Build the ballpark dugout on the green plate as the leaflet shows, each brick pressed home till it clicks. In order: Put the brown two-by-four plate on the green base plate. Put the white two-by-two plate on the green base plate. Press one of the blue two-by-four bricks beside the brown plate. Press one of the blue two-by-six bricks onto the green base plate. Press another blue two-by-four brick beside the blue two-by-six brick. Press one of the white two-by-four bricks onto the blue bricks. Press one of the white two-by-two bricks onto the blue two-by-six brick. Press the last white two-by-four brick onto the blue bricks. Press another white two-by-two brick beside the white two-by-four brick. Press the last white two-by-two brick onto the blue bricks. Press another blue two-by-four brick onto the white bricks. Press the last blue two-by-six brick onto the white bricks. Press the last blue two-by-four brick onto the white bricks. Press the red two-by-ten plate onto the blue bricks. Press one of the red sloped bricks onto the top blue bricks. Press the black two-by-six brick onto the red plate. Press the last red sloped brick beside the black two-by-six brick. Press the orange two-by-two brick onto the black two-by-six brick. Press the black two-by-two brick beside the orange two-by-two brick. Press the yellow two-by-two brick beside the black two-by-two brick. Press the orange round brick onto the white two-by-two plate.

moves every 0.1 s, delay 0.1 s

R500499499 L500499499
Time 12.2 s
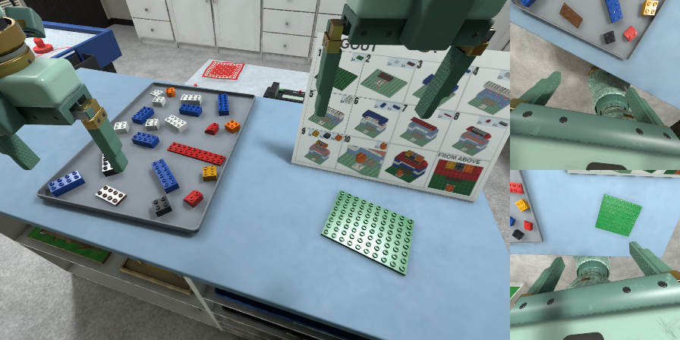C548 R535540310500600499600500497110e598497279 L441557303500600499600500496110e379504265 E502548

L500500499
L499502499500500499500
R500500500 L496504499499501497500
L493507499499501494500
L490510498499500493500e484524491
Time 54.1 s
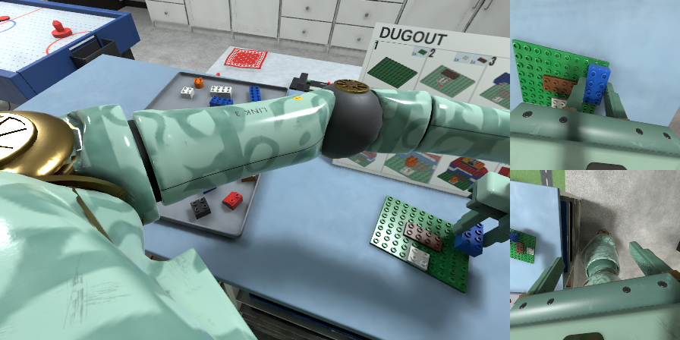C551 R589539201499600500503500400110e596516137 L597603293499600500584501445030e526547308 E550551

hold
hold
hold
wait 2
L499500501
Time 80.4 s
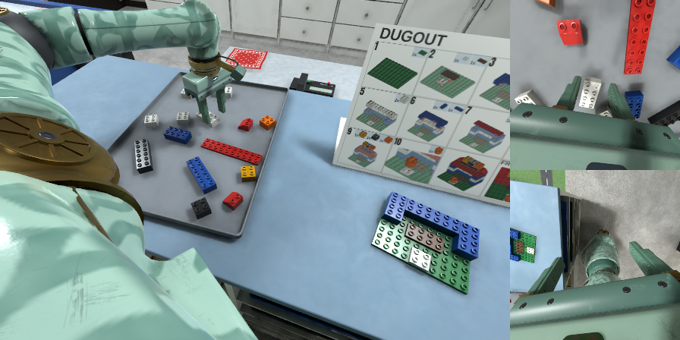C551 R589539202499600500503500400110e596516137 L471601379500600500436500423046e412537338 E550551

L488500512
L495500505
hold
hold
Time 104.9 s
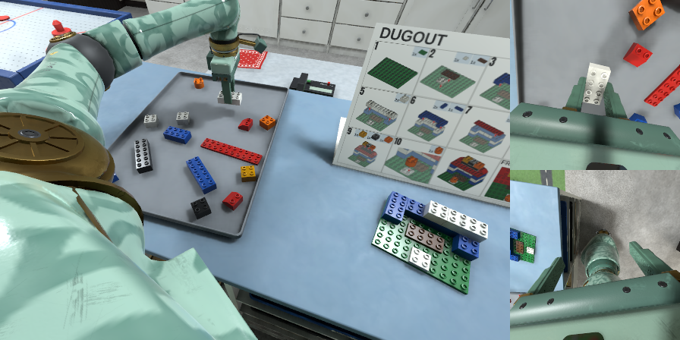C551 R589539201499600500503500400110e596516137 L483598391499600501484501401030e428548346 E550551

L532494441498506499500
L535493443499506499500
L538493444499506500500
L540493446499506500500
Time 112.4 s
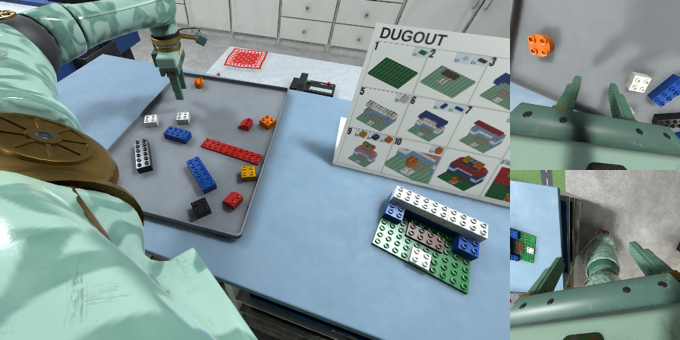C551 R589539201499600500503500400110e596516137 L444600405500600499506499400046e413539339 E550551

L489500511501498500500
L496500504
hold
L500500500
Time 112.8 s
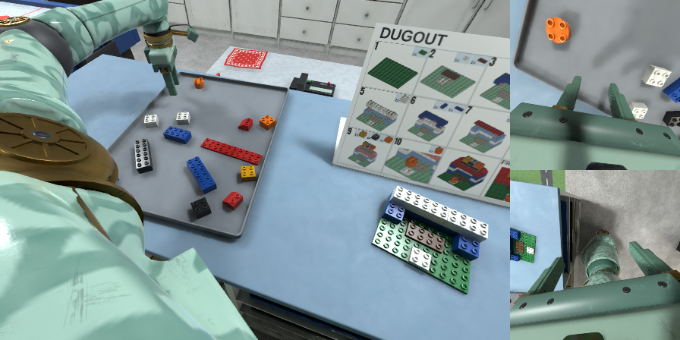C551 R589539201499600500503500400110e596516137 L439601410500600500508500400046e416541341 E550551

L500500500
hold
B497493500
B493481500
B489470500
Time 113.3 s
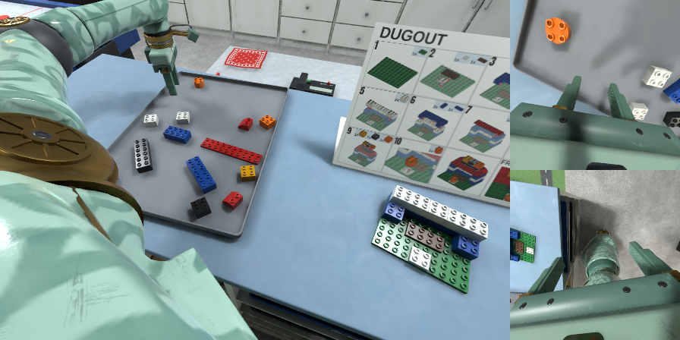C551 R589539201499600500503500400110e596516136 L439601409500600500508500400046e416541340 E550551

B486463500
B485460500
B486462500
B488468499
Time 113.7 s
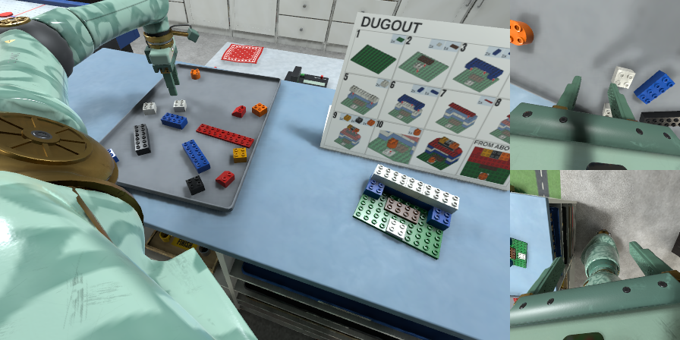C551 R589539201499600500503500400110e596516137 L439601410500600500508500400046e416541341 E550551

B492479499
hold
hold
hold
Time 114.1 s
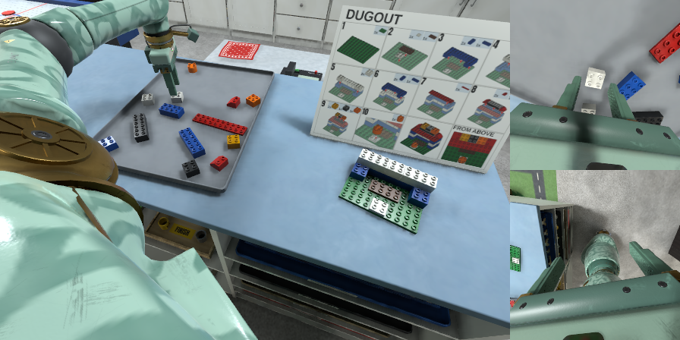C551 R589539202499600501503501400110e595516138 L439600410500600500508500400046e416541342 E550551

hold
hold
hold
hold
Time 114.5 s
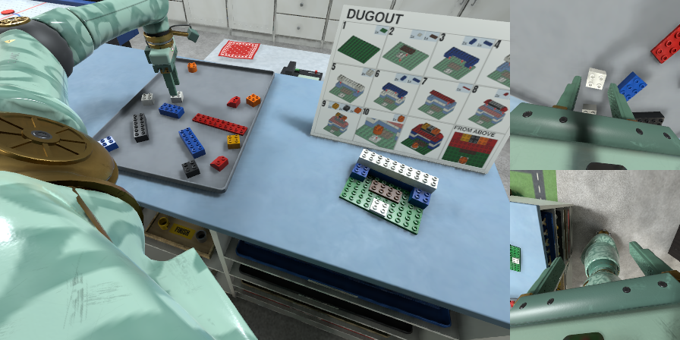C551 R589539201499600500503500400110e596516137 L439600410500600500508500400046e416541341 E550551

L500501499
L500503499
L499509499
L499514499
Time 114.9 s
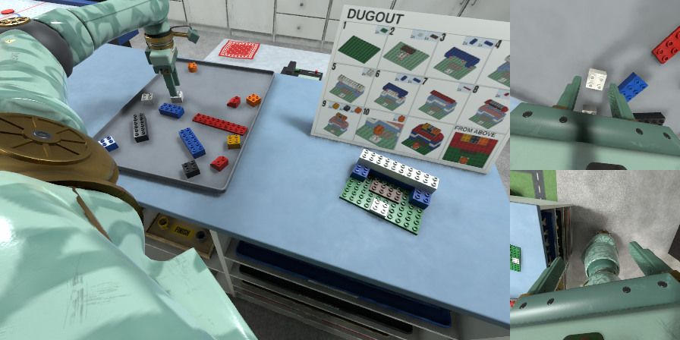C551 R589539201499600500503500400110e596516137 L439601410500600500508500400046e416541341 E550551

L499513499
L500509499
L500504500
L500501500500500500460
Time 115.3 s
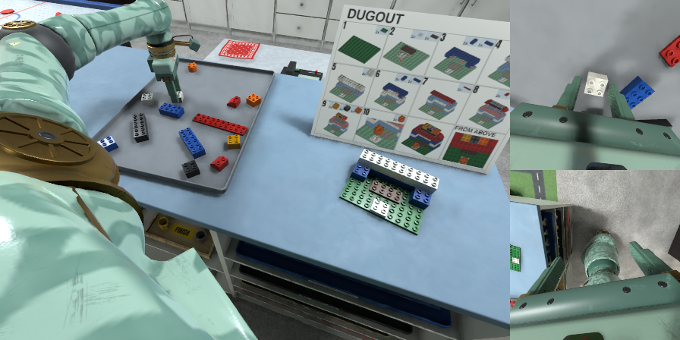C551 R589539201499600500503500400110e596516137 L439607409500600500508500400046e416542341 E550551

L500500500500500500460
L500500500500500500460
L499499500500500500490
L499499500500500500490
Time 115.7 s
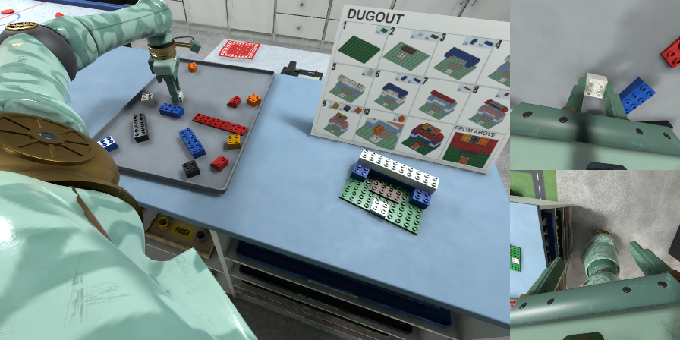C551 R589539201499600500503500400110e596516137 L439607409500600500508500400030e417543341 E550551

L500499500500500500490
hold
L501497498
L504494496501499500500
L512489492501498500500
L521486486500496500500
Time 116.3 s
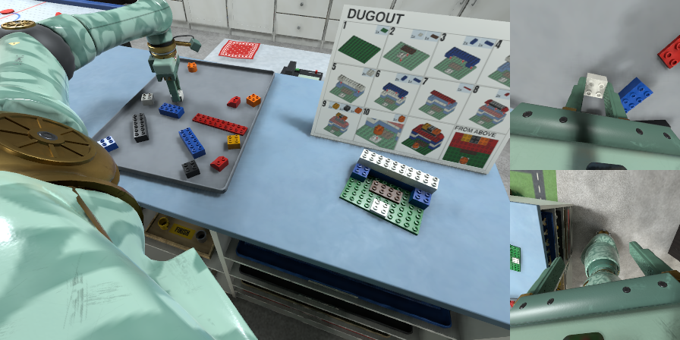C551 R589539201499600500503500400110e596516137 L440606409500600500509500400030e416542341 E550551

L532488479499494500500
L542491473499493499500
L550494469499492499500
L554495466499490500500
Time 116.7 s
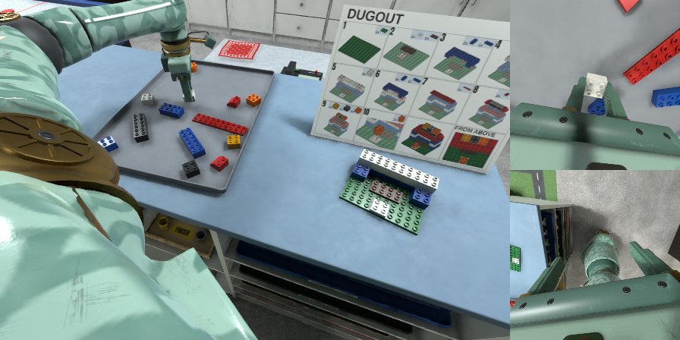C551 R589539201499600500503500400110e596516137 L454601400500600501517501401030e414539340 E550551

L556495464499490500500
L556493464499490499500
L556492464499490499500
L557491465500490500500
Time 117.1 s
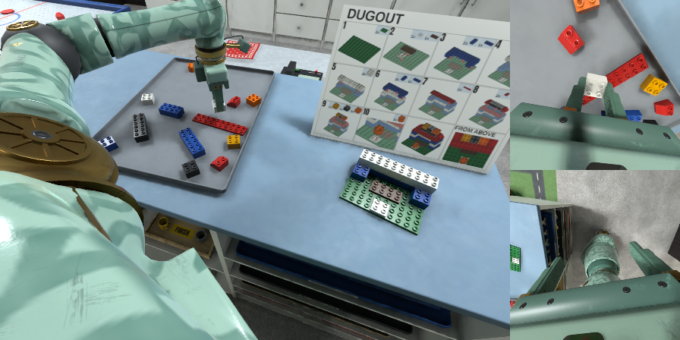C551 R589539201499600500503500400110e596516137 L478599385500600500532500405030e419543342 E550551

L557491465500491500500
L556491464499490499500
L555492464499490499500
L555493465500490500500
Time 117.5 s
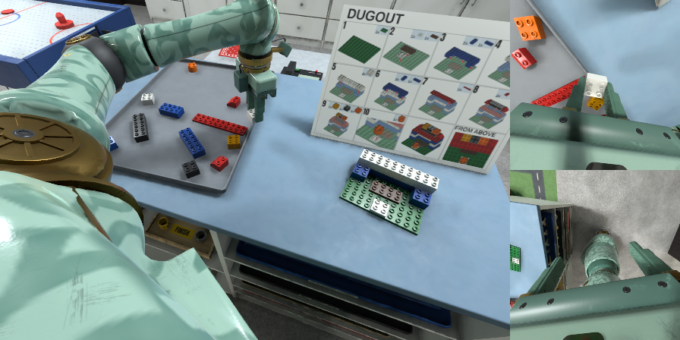C551 R589539201499600500503500400110e596516137 L503595369500600500546500411030e434550348 E550551

L555494465500490500500
L556495465500490499500
L555497465499490499500
L555499465499490499500
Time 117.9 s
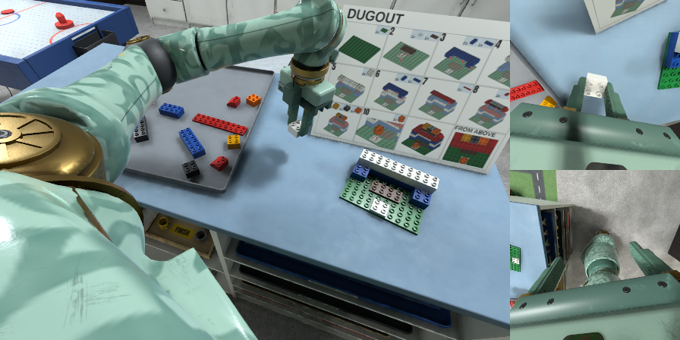C551 R589539201499600500503500400110e596516137 L528592353499600500559501419030e457551351 E550551

L555501465500490499500
L555502464500490499500
L556503464500490499500
L555503465500490499500e554501475
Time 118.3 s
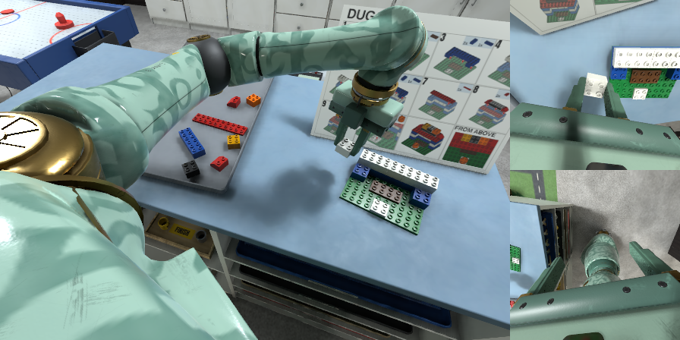C551 R589539201499600500503500400110e596516137 L552593338499600500570501429030e482549347 E550551

L553502466500490498500
L550502468500491498500
L542501474500493499500
L532501480500494499500
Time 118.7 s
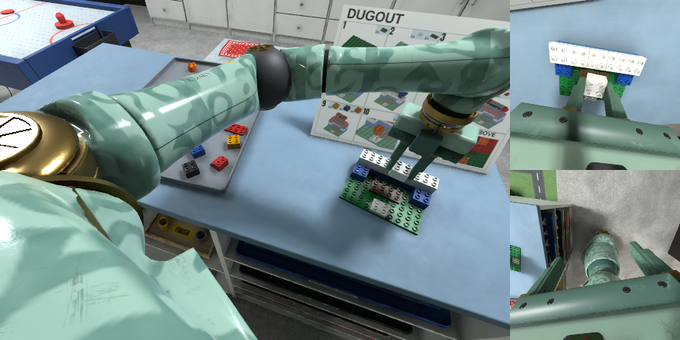C551 R589539201499600500503500400110e596516137 L576594323499600500580501440030e505548334 E550551

L520501487500496498500
L511502494
L505502498
L501501500500499500500
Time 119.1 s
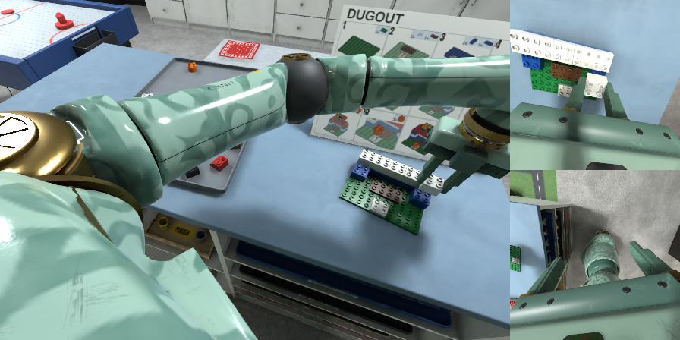C551 R589539201499600500503500400110e596516137 L586594316500600500583500445030e514547326 E550551

hold
hold
L499503499
L500507499
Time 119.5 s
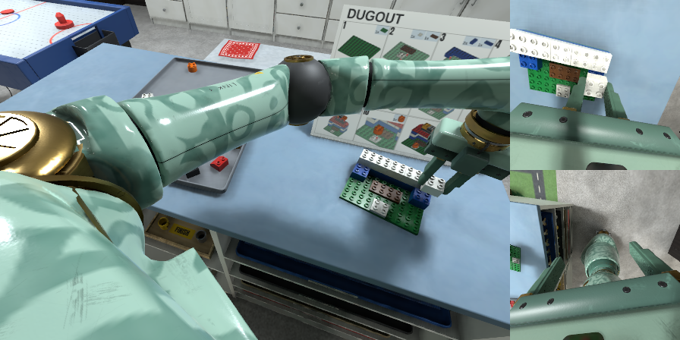C551 R589539201499600500503500400110e596516137 L586595316500600500584500445030e515547325 E550551

L500510499499501500500
L500511500
L500510501
L500507501
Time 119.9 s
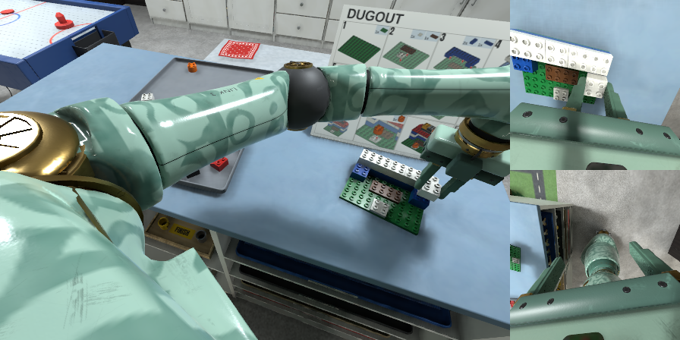C551 R589539201499600500503500400110e596516137 L586599316500600499583500444030e515550325 E550551

L500505500
L500504500
L499505500
L499507500
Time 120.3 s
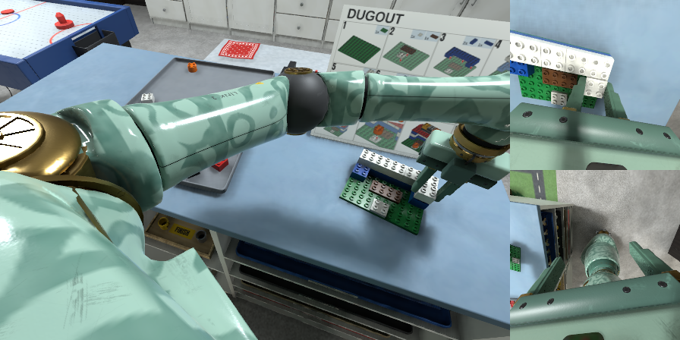C551 R589539201499600500503500400110e596516137 L587601316500600499583500444030e515551324 E550551

L499509500
L499509500
hold
hold
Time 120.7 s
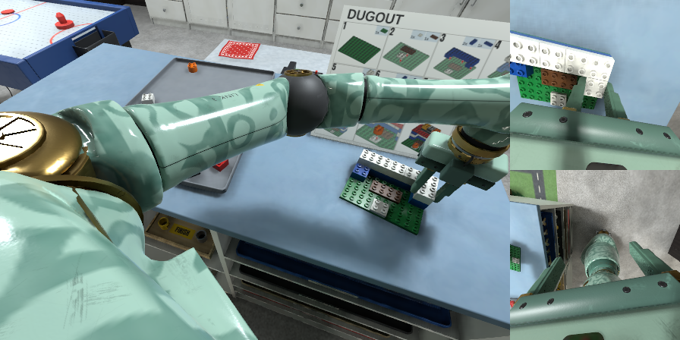C551 R589539202499600500503500400110e596516138 L587602317500600500583500445030e515552324 E550551

L499504500
L499500500500499500510
L499499500
hold
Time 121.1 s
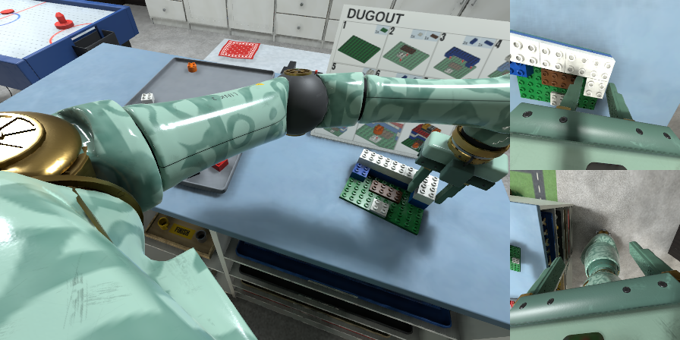C551 R589539201499600500503500400110e596516137 L586602316500600500584500445040e514551324 E550551

hold
hold
hold
L499498500
L499492500
